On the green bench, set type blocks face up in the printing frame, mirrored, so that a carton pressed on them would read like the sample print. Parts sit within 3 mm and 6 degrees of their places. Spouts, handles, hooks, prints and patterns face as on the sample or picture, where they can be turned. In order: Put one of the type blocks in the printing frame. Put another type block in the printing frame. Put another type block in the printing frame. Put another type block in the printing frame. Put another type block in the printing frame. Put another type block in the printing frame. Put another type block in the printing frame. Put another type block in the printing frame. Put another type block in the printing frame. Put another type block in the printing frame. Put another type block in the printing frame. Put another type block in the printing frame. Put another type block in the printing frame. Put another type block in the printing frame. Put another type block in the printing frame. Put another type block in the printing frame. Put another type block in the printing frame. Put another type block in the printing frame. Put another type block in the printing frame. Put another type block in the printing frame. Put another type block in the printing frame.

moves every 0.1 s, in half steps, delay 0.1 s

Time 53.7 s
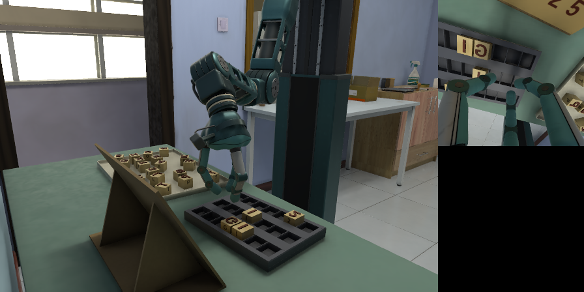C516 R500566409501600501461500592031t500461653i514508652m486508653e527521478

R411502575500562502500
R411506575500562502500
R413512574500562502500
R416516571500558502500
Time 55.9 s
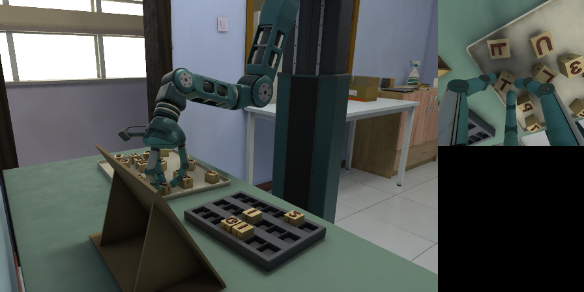C516 R467574437500600500539500592031t500461653i514508652m486508653e525525493

hold
Rt500508500i495497501m505497500
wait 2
Rt500504499i496498499m504498499
Rt500506498i495497497m506497498
Rt500509498i494496496m507496497
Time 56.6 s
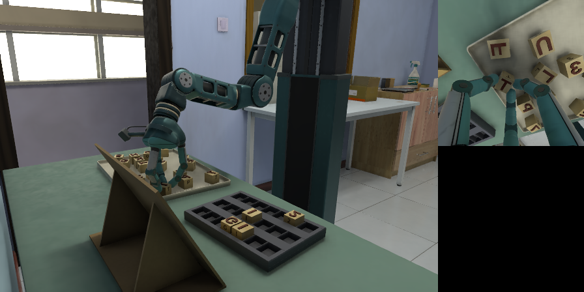C516 R467574437500600500539500592022t500466653i511506654m489506653e525525493

Rt500511497i493496495m508495497
Rt500513496m508496496
Rt500515496i494496496
hold
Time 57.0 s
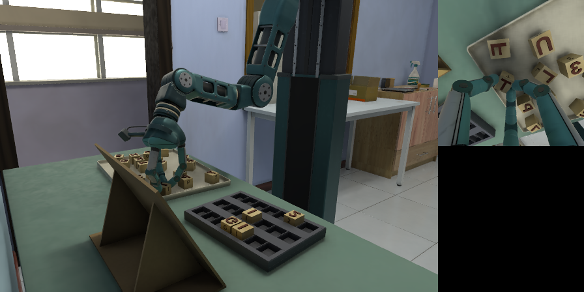C516 R467574437500600500539500592018t500467653i508505652m492505653e525525493

hold
R500496500
R500490500
R500476500
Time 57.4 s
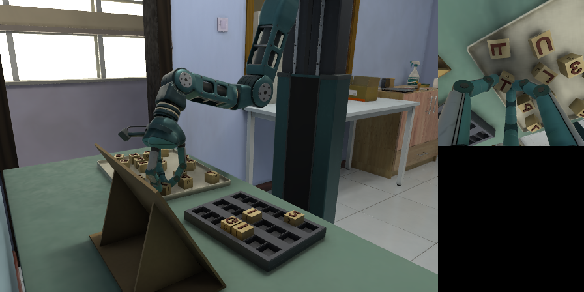C516 R467574437500600500539500592018t500467653i508505652m492505653e525525493

R500462500500498500500
R507454496500494500500
R519454491500488500500
R542464480500476500500
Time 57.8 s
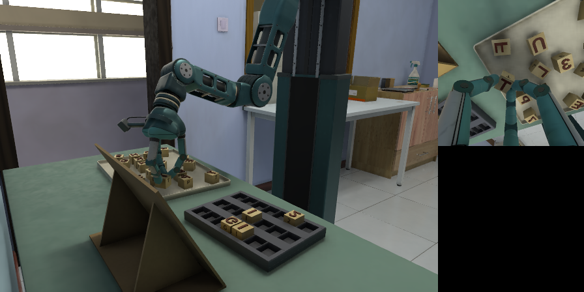C516 R467568436500600500537500593018t500467653i508505652m492505653e525525493

R565476470500462500500
R589488458501446498500
R603494451500436498500
R613500447500432498500
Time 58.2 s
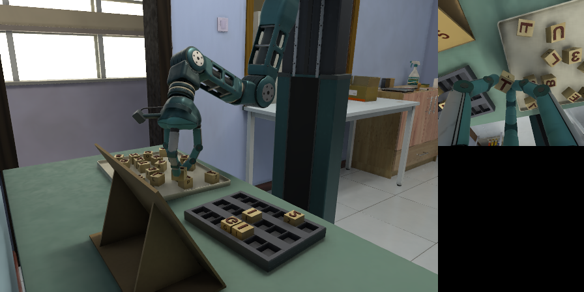C516 R479562431500600500513500599018t500467653i508505652m492505653e527525492

R615506448500432498500
R611512449500432498500
R606514452500434498500
R591512458498444499500
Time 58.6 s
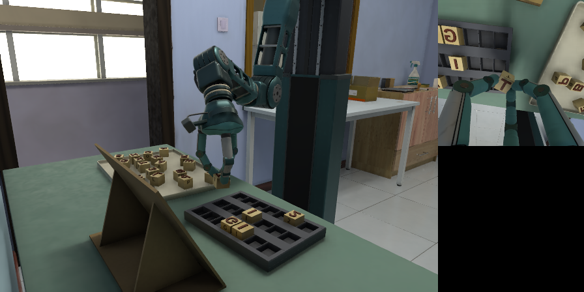C516 R502563420500600500465500594018t500467653i508505652m492505653e532525488

R570510467498458499500
R544506479499474496500
R522502489500486498500
hold
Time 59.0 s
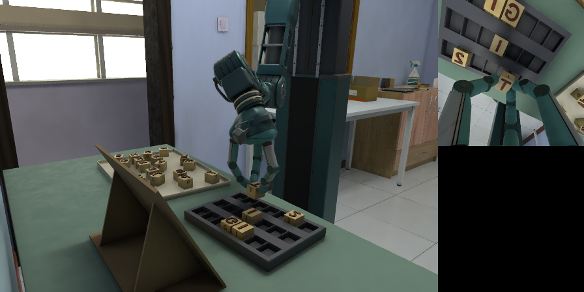C516 R518565413501600500438501578018t500467653i508505652m492505653e534525484

hold
R499500502500500498500
hold
R500500500
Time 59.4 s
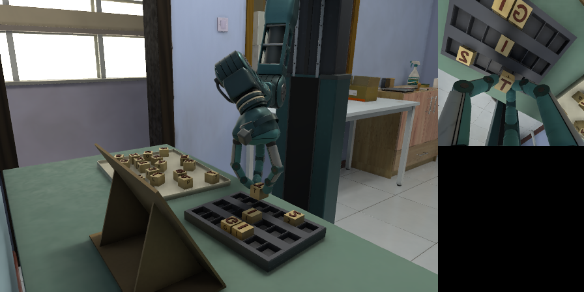C516 R519565413501600499436502577018t500467653i508505652m492505653e534524484

hold
R500500500
R500504500500500498500
R500510502499500496500
R500518502
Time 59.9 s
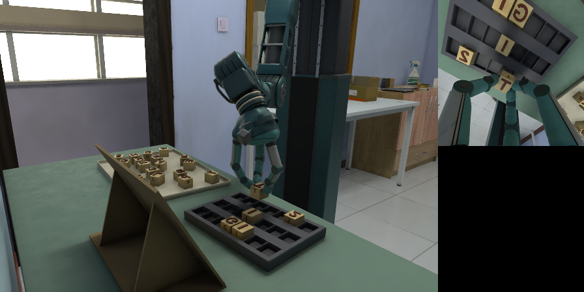C516 R519565413502600499436502576018t500467653i508505652m492505653e534524484

R500522500500500498500
R500522500
R498520500
R500518500
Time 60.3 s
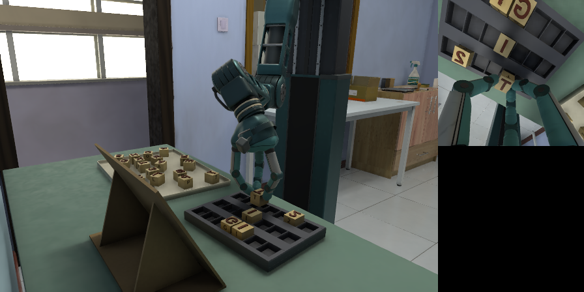C516 R519569413504600499436503576018t500467653i508505652m492505653e534525485

R500514500
R500510500
hold
hold
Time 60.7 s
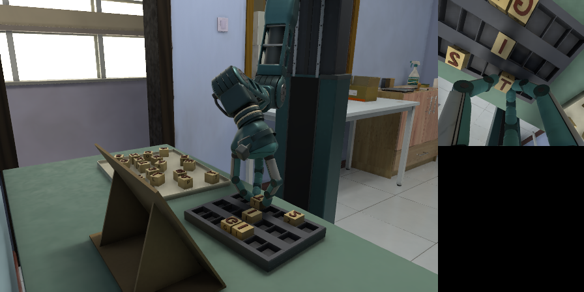C516 R519572413504600499436503576018t500467653i508505652m492505653e535525485

R500500500
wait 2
Rt500485500i506504500m494504500
hold
Rt500485499
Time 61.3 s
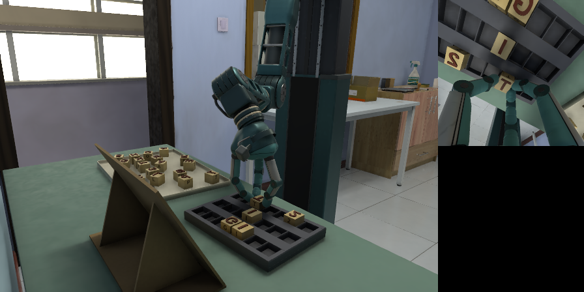C516 R519573413504600499436503576019t500466653i508505651m491505652e535525485

Ri505503500m495503500
Rt500502500i501501501m499501500
Rt500505500i500500501
hold
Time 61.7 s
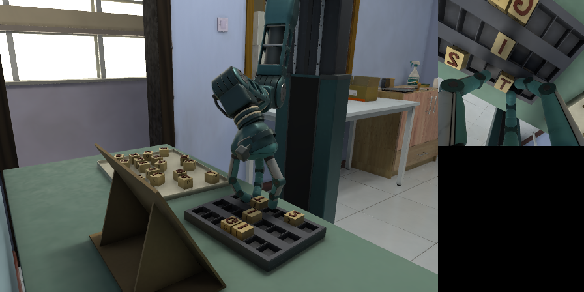C516 R519573413504600499436503576039t500452653i515509651m485509652e535525485

Rt500503499
hold
Rt500501500
hold
Rm501500500
hold
R500496500
R498490500
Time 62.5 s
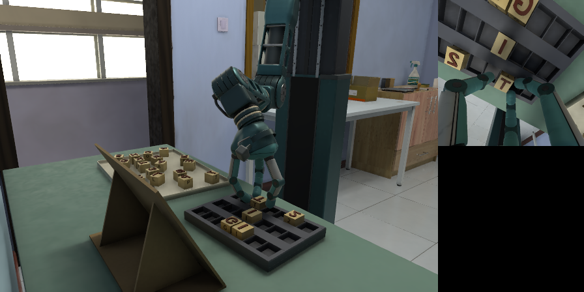C516 R519573413504600499436503576034t500457653i514508652m486508653e535525485

R499480502
R493472506
R479470517500502500500
R460476532500506502500
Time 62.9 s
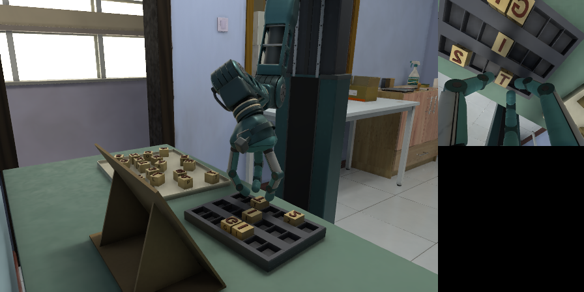C516 R518568414504600499436504576033t500457653i514508652m486508652e534525485

R437486556500512502500
R417494573501514504500
R403498585501516506500
R396500589501518506500
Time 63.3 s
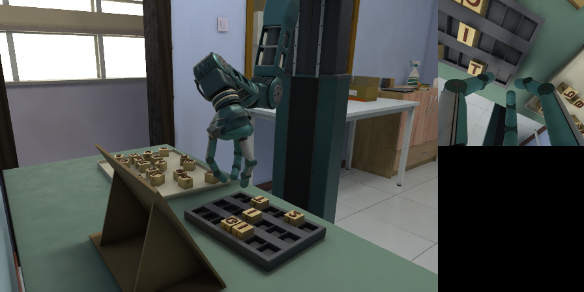C516 R504566426502600498442502581033t500457653i514508652m486508652e532526490

R394500591501518506500
R396502589501518506500
R396500589501518506500
R394500591501518506500
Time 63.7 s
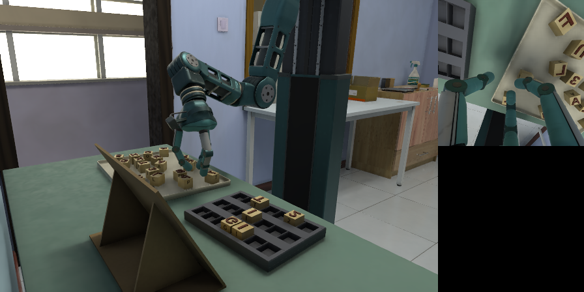C516 R482566444498600498453501588033t500457653i514508652m486508652e528526496

R394500591499518506500
R396500589500516508500
R394500589500516508500
R394500589501518506500
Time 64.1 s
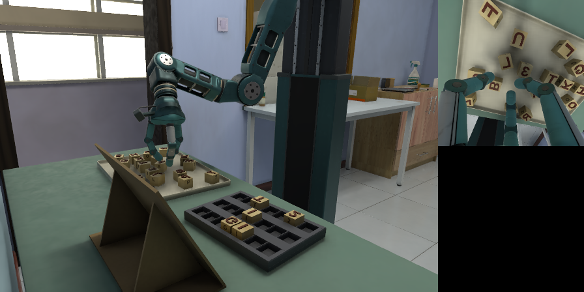C516 R461566462494600498464500593033t500457653i514508652m486508652e520525500

R394502589499518506500
R396506589499518506500
R398512588499518506500
R403514585499516506500
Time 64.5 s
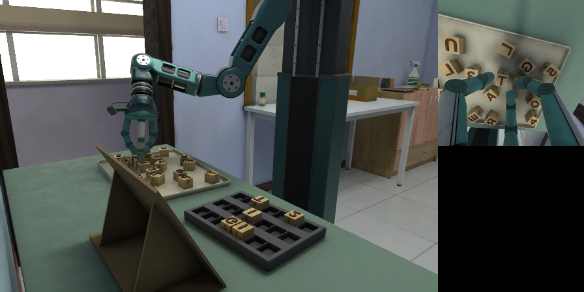C516 R439567481490600498476500597033t500457653i514508652m486508652e507519505

R416514571499514506500
R435510556499512504500
R461506534
R479502517500502502500
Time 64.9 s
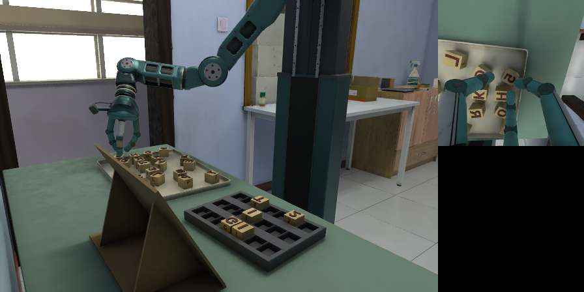C516 R423569494487599498486500599033t500457653i514508652m486508652e495512511

R493500506500502502500
hold
hold
hold
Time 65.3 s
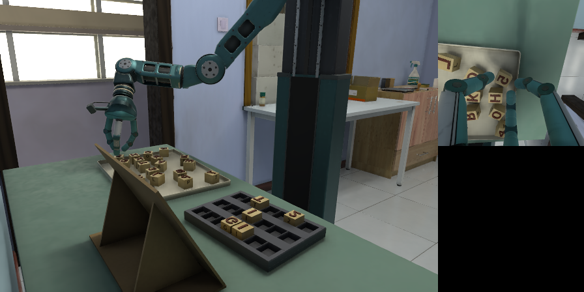C516 R421569496486599498487500599033t500457653i514508652m486508652e493510512

R500506498
R500512498500502500500
R500520500
R502524500
R502520500
